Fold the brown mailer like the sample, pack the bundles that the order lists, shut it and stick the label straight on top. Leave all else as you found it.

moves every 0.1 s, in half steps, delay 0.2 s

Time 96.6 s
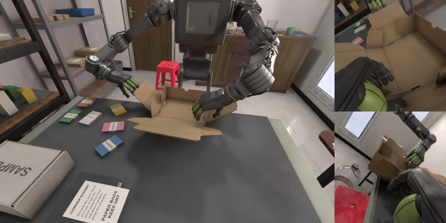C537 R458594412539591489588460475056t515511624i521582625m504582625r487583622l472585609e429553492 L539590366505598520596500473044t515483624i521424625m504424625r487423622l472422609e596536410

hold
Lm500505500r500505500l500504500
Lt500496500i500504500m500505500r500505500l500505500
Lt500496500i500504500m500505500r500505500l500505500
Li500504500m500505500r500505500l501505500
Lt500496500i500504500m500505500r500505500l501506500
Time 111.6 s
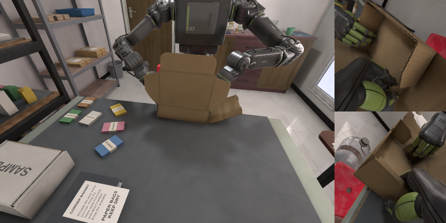C537 R491600395502598480598494482003t516550619i521568625m504569625r488569621l472571609e437555476 L543597380502591460595486473000t516461624i523448624m504450625r488451621l473452609e633547421

R491490501486498488500m500492497
Lt505474488i498514493m500505498
Rt502523486i499489497m500494497r501493498
hold
R497490501t502521488i500490498m500494498
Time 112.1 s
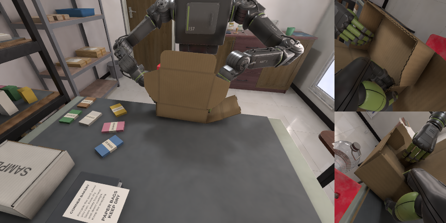C537 R490600396510595472598485485003t517549620i521567624m504568625r487568622l472571609e436557480 L542597380502592460595486473000t515461624i519448624m504449625r488450621l473452609e633547420

R498490499488500497500t501518491i500492499m500495498 L504500491t506476490m501504499l500499500
R498490495480500501500t501515492i500493499m500496498r500494498 L499494487t506478491m501504500
R500492496477500504500t501514493i500494499 L497494481i503513495m501503500
R500494496478502506500t500513494i500495499 L498500478503498499500t505478491i503512495r500501500
R500494494478502506500t500511495m500497499e491498518 L499502476i502511495m500502500
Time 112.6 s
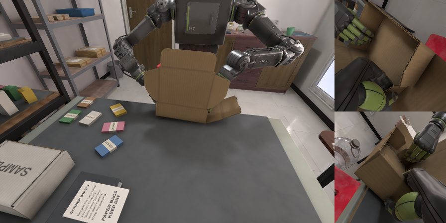C537 R489599394507594465598487485004t517549620i521568625m504568625r488568622l472571609e435557482 L542596379502592460595486473000t515461624i517449624m504449625r488450621l473451609e631547419

R500496494477502508500 L501506477t504478491i499510495
R500496494477502510500i499495499 L502510484
R500496494477502510500t499511495m500496498 L504514491
R500498494477502510500 L504512495
R500498494477504510500t498511495i500495499l501499500
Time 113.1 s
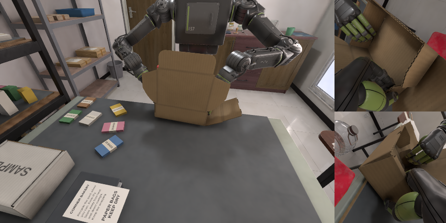C537 R489599392498587451599494484004t518549620i521568625m504568625r487568622l472570609e434557485 L541596375502592460595486473000t516461624i520448624m504449625r487450622l473451609e629547419

R500496494477504510500 Lt504479492r500502499
R499498493477502510500
R500506496470502510500
R499514497464502509500t497509496
R500516500467502508500
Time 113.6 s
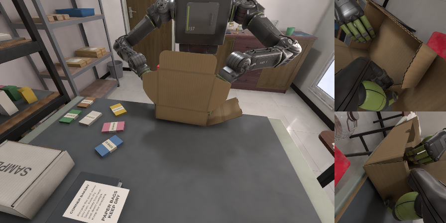C537 R489599390490578438599499483005t518549620i522569625m504569625r488569622l473570609e434558488 L541596375502592460595486473000t516461624i519448624m504449625r487451621l473451609e629547419

R499518502475502507500l499499500
R499522502483502506500t494510495
Rt498510496i499491498r500497499
Rl500499500
Rt498510495l500498500 Lt503480492r500499500
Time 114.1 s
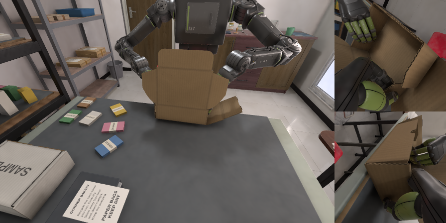C537 R489599390488568428598498482005t519549621i522568625m504569625r488568622l473569609e434560492 L540595376502592460595486473000t516461624i519448624m504449625r487451621l473451609e629547418

Rt498511495m500495499 L501500498500500500500
hold
R498522499 L500504496
Lt502480492r501502499
L501500498500500500500
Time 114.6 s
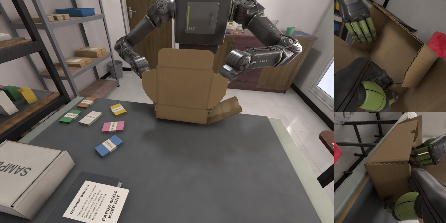C537 R489599390488568427598498482004t520548621i521568625m504568625r488568622l473569609e434560492 L540595376502591459595486473000t516461624i519448624m504449626r487450621l473451609e629547419

hold
hold
hold
L501500498500500500500
hold
hold
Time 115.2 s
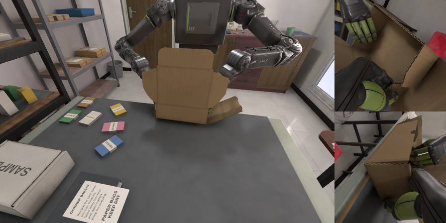C537 R489599390488567427598498482004t520548621i521568625m504568625r488568622l473569609e434560493 L540594376501591459595486473000t515461624i519447624m504449626r488451621l473451609e630547419

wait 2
R499522497t498514493i499489497m500494498l500498500 Lt501489496i500506497m500502499r500501500
R499518497t500521488i499486495m500492497r500496499 Lt500499500i500501500m500501500r500501500
Ri499485495 Lt500502500i500498500m500498500r500498500l500498500
Rt500522487l500498500 L501500496t500504500i500496500m500496500r500496500l500496500
Rt500522488 L509492493505498498500t500508499i500490500m500491499r500491500l500489500
L518480492506498496500t500521500i500481501m500480500r500475501l499476501
Rl500497499 L525452497506498500500t500523500i501476501m500478500r500471501l500469499
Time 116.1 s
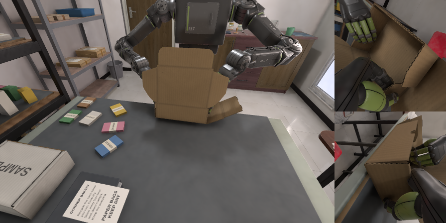C537 R489599390488566426598499482003t519549621i521567625m504568625r487568621l473568609e434560493 L541594376502591459595486473004t515464624i519444624m504446625r488448621l473448609e630546419

L529430507509500504500l501471498
L537436510518498509500i501491500m500488500l501485498
L540456512527498513500i501497500l500497500
L541468510531498515500l499503501
L537474509531496515500
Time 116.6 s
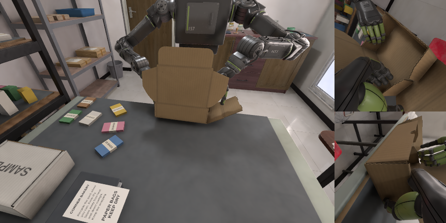C537 R489599390488566426598499482003t519549621i521567625m503567625r487568621l472567609e434560493 L548581378499595469596493473054t515488624i520419625m504420625r488418622l473412608e637541419

L537476510531496515500
L541478510530498516500l500501500
L557482503527498519500
L575488496522498520500
L590496486516500519500e545498533
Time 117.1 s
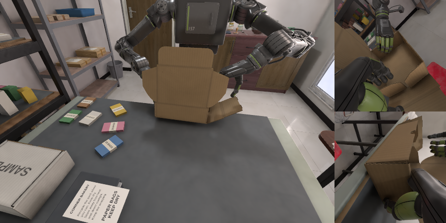C537 R489599390488566426598499483003t519549621i521567625m503567625r487568621l472567609e434560493 L559574382485599497596513477056t515489624i521418625m504418625r488417622l473415609e644541424

L594506482508500518500
L594522475505500519500
L581536475504500517500
L556542479502500512500
L528540485502500505500
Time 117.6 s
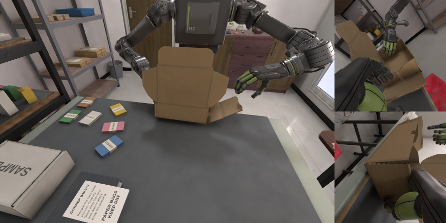C537 R489599390488566426598499482003t519549621i521567625m503567625r487568621l472567609e434560493 L582576378467594507592534480056t515489624i521418625m504418625r488417622l473415609e653543432

L509526493
L501508496500500500500
hold
hold
hold
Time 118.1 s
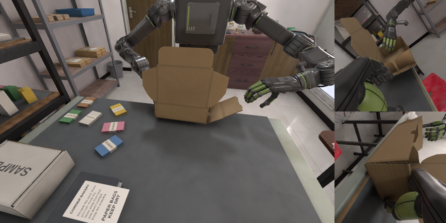C537 R489599390488566426598499483003t519549621i521567625m503567625r487568621l472567609e434560493 L588582375463593508590538480056t515489624i521418625m504418625r488417622l473415609e652545432

hold
L497502497
L496502494
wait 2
R498520495497502503500 L499500497
R496518488506502500500 L497500492
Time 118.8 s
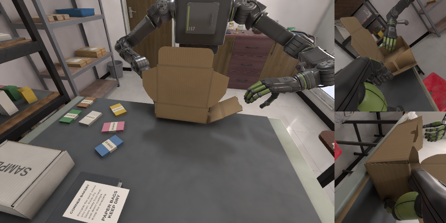C537 R489599390488566426598499483003t519549621i521567625m503567625r487568621l472567609e434560493 L587583375463593508590538480056t515489624i521418625m504418625r488417622l473415609e652545432

R495518481514502497500 L496500488
R495514474519502497500 L495500485
R496512477519502497500 L497500486
R497512486510500497500 L496500488
R501514498 L496498490
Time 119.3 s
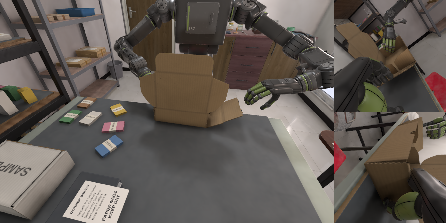C537 R488601387490577437598499482003t519549621i521567625m503567624r487567621l472566609e435558485 L587583372463593508591538480056t515489624i521418625m504418625r488417622l473415609e649545430

hold
hold
L500500500
hold
hold
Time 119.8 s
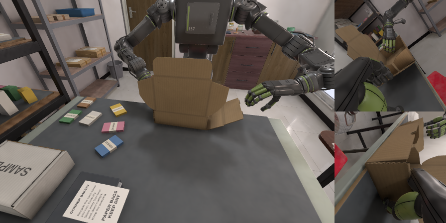C537 R488601386491578438598498483003t519549621i521567625m503567624r487567621l472566609e435559485 L586583370463593508591538480056t515489624i521418625m504418625r488417622l473415609e648545428

R499512504
hold
L499496504
hold
hold
L501498503
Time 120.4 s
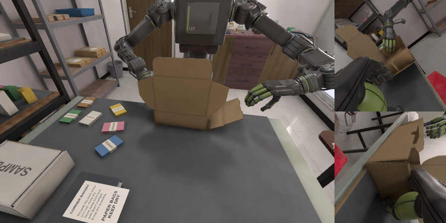C537 R488601386491578438598498483003t519549621i521567625m503567624r487567621l472566609e435559485 L586583370463593508590538480056t515489624i521418625m504418625r488417622l473415609e648545428

hold
L499498502
L499510497500502500500
R499514504 L501528492
L492546493500504500500
L472556500501502503500e470520490
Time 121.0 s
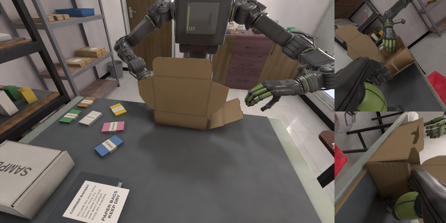C537 R488601386491578438598498483003t519549621i521567625m503567624r487567621l472566609e435559485 L586585370463593508590538479056t515489624i521418625m504418625r488417622l473415609e646546428

L452538507502502505500e474518494
L442498511500500504500e488510497
L438464514e499500497
L439446517
L439442517498500495500
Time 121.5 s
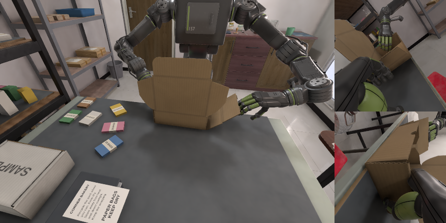C537 R488601386491578438598498483003t519549621i521567625m503567624r487567621l472566609e435559485 L576592371461591510589541478056t515489624i521418625m504418625r488417622l473415609e641549426

L433446516498500488500
R500514504499502502500 L438458516498500488500
L450472512499500493500
R505514504 L465488512498502495500m501499500
Rt500522487r500498500 Lm501499500
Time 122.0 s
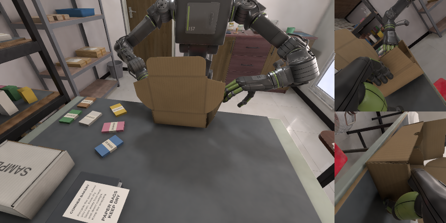C537 R488601386491578438598497482003t519549621i520567625m503566624r487565621l473565609e435559485 L561579375467594508591534478055t515489624i521418625m504419625r488417622l473415609e639546423

hold
Rt500523487m501496499r500498500 Lm500498500
hold
L490498504501500498500
L471494508500500496500
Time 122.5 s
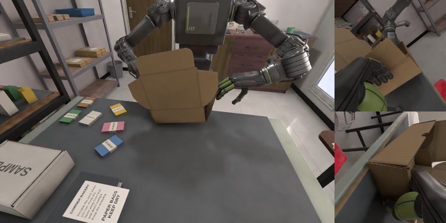C537 R488601386490577437598498482003t519548621i520567625m504565624r487563621l473565609e435559485 L558578375468594507592533477056t515489624i521418625m504418625r488417622l473415609e638546422

Rr500498500 L452496511497500490500e479490483
L438502516497500486500e470488479
L435514517495500485500
Rt499525485m500498500r500501500 L439528517497500486500m500497500
L447550513499502482500m499491501
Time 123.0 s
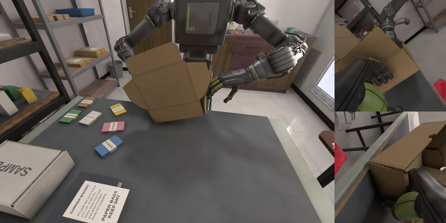C537 R487601386490577437598498482003t520547622i520567624m504564623r488561621l473565609e435559485 L547578378475597505594525478052t515489624i521418625m504425624r488417622l473415609e633544419

L448564511497504480500i500494500m499485502
Rt500526486m500497499r500499500 L445572504497508480500i500490501m499479503r499491501
R496502499501500498500t500529485 L494494500502500501500t500496500i500492501m499479504r499492501l500504500 B500500500
R504502495 Li501493501m500478503r499493501
Rr500501500 Lm500481502r499498500
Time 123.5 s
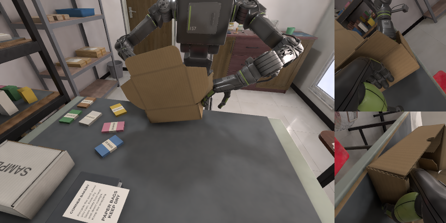C537 R485601386489577437598499481005t517541624i520561623m504560623r488561621l473565609e434558486 L544583376478597503595522480048t515488624i521422625m504428624r488421622l473416609e630546418

R513502501500500500500t501527486i500488496r500502501 Li500502500r500502500
Lm500486501
Rr501500500 L499504504t500504500i500499499m501482500r500498500l500496500
Rr500501500 L508506501501504498500m501482500
R513502501 L518508499501506503500m501483500
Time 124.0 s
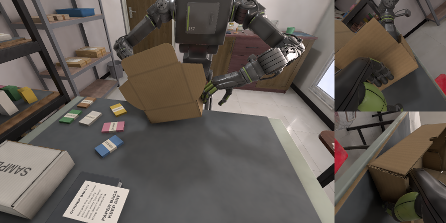C537 R485601386489576436598499481004t518543623i520563623m504561623r488563622l473565609e434558486 L546581376479598503596521480051t515486624i521420626m504419625r487420622l473418609e631545419

Rr500499500 L527512496504506506500i500499500
L533512494504506506500m500493499
L538508492503506508500m500498499
Rt502525487i500486496m501497499r500501500 L541504490503506508500m500502500
Rt502525487i500485495m501495498r500499499 L541502490503502508500m500504500
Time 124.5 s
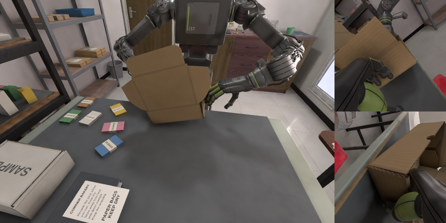C537 R486601385489576436598498482004t517545623i520564623m504562624r488562621l473565609e435558486 L553584374474596507593527476062t515489624i521418625m504406625r487417622l473415609e633547420

L541498489503500510500m500506500
Ri500484495m500494497r500497499 L545496490503500510500m500507500
L540494492501500507500m500507500e514494503
L530496495500500504500m499506500e510492502
L517496496500500504500
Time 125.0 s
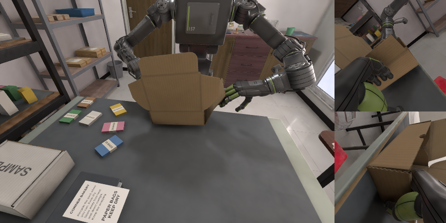C537 R487601385489576436598498482004t516545623i521564624m504563623r488562621l473565609e435558486 L563584371466594510590535476058t515489624i521418625m504415625r487417622l473415609e637547422

L506498500m500501500
L501498503
hold
hold
Rt502514494i500491497m500496498r500499500
Rt500501500i500499500m500499500r500499500
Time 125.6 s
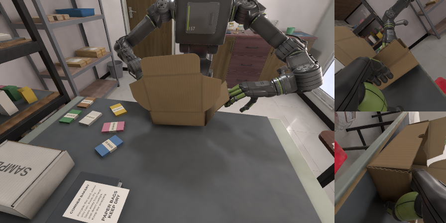C537 R487601385489576436598498482004t516544623i521564624m504563623r488562621l473565609e435558485 L565584371464593510590537476056t515489624i521418625m504418625r487417622l473415609e637547423

Rt500498500i500502500m500502500r500502500l500502500
Rt500496500i500504500m500504500r500504500l500504500
Rt500486500i500510500m500510500r500510500l500510500
Rt500468501i500526501m500521502r500518501l499520501
Rt499461501i500542499m500528502r500525501l500524499
Rt499470500i501543495
Ri502531492m500510500r500514499
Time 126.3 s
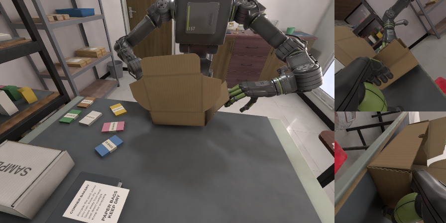C537 R487601385489576436598498481043t516521625i520579625m504580625r488577622l472583610e435558486 L565584371464593510590537476056t515489624i521418625m504418625r487417622l473415609e637547423

Ri502509496l500504498
R501500503504500500500i500489504
R504500501512500498500i500481506
R509498499520500497500i500484504
R513496499527502496500i500487502l499503499
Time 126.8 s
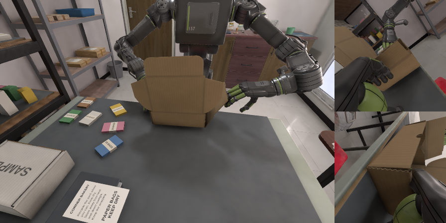C537 R487602386490578439598498481089t515499624i521609622m504595626r488595621l473594608e435558484 L565584371464593510590537476056t515489624i521418625m504418625r487417622l473415609e637547423

R518492499532502496500i500494501
R518492499534502496500i500498500
R519492497536502495500i500501500
R519492497536502495500
R516492498535504494500
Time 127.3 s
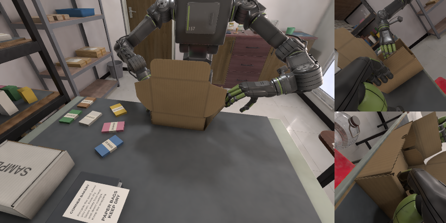C537 R491601386492592463598500480081t515498624i521594625m504595626r488595621l472596607e440556472 L565584370464593510590537476056t515489624i521418625m504418625r487417622l473415609e637547423

R516494498535504494500
R516498498532502496500
R515506500529502497500
R511514500520502497500
R504518500510500497500
